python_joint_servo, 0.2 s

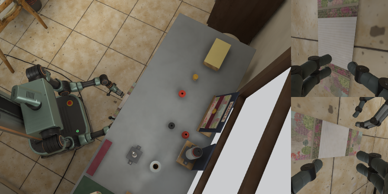R joints 2 -5 95 30 -73 -59, 516 -82 176, 38 55 -75, 43 61 66, 56, tips 0 -37 145, 12 36 147, -12 36 147. L joints 9 -4 74 25 -62 -57, 548 101 96, 37 -44 -82, -53 62 -58, 26, tips 0 22 145, 12 -21 147, -12 -21 147. Torso joints 115. Base. Camera 530 -566 2189, 10 26 -96, 94 -33 1
right.servo_j([0.033, -0.084, 1.652, 0.525, -1.279, -1.028])
right.gripper.move(0.056)
right.move_thumb(0.000, -0.037, 0.145)
right.move_index(0.012, 0.036, 0.147)
right.move_middle(-0.012, 0.036, 0.147)
left.servo_j([0.158, -0.077, 1.300, 0.438, -1.079, -1.001])
left.gripper.move(0.026)
left.move_thumb(0.000, 0.022, 0.145)
left.move_index(0.012, -0.021, 0.147)
left.move_middle(-0.012, -0.021, 0.147)
torso.move(0.115)
base.move(0.000, 0.000, 0.000)

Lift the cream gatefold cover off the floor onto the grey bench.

right.servo_j([0.145, -0.090, 1.413, 0.540, -1.159, -1.093])
left.servo_j([0.186, -0.085, 1.157, 0.451, -0.971, -1.054])
left.move_thumb(0.000, 0.023, 0.145)
